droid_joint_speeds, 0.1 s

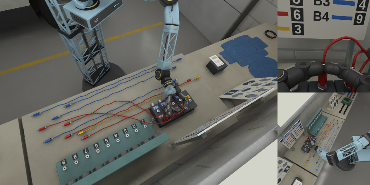R joints -28 85 -38 94 -127 55 -71, 913 -182 120, 82 -58 -3, -58 -82 1, 0, tips 0 -12 158, 30 95 176, 0 10 161, -30 95 177. Torso joints 720. Base. Camera 796 -588 907, -19 40 -89, 84 54 6

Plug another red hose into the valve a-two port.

[0.02, 0.06, 0.01, -0.05, 0.02, 0.01, 0.01, 1.00, 0.000, 0.000, 0.000, 0.000, 0.000, 0.000, 0.000, 0.000, 0.000, 0.000, 0.000, 0.000, 0.000, 0.000, 0.000, 0.00]
